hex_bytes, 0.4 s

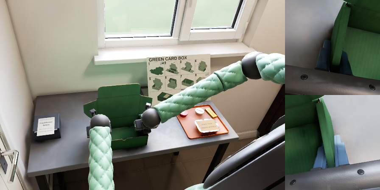R 76 899 852, -14 86 50, 96 0 27, 9. L -146 903 792, -14 87 48, 96 1 26, 10. Base. Camera 926, 5 62 78, 100 -9 0

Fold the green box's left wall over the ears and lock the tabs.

89D7E96D280C7FB80676B9107EA6147EB8057F79A6800800800
